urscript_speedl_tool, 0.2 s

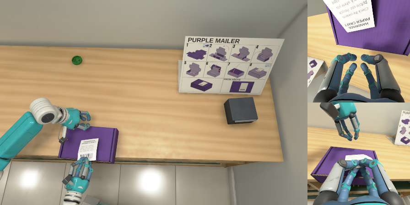R -271 885 74, 11 29 95, 76 59 -26, 1, tips 0 -7 121, 7 0 121, 0 7 121, -6 0 120. L -285 885 230, 37 93 7, -70 33 -63, 19, tips 0 16 123, 16 0 123, 0 -16 123, -15 0 123. Base. Camera 1845, 1 94 34, 100 -1 0

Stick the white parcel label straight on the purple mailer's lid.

speedl(in_tool([0.010, -0.040, 0.036, -0.11, 0.51, 0.16]), a=5) # right
rq_move(255) # right
set_thumb([0.000, 0.000, 0.000]) # right
set_index([0.000, 0.000, 0.000]) # right
set_middle([0.000, 0.000, 0.000]) # right
set_ring([0.000, 0.000, 0.000]) # right
speedl(in_tool([0.005, 0.003, 0.001, -0.01, 0.01, 0.02]), a=5) # left
rq_move(218) # left
set_thumb([0.000, 0.000, 0.000]) # left
set_index([0.000, 0.000, 0.000]) # left
set_middle([0.000, 0.000, 0.000]) # left
set_ring([0.000, 0.000, 0.000]) # left
set_base([0.000, 0.000, 0.00])
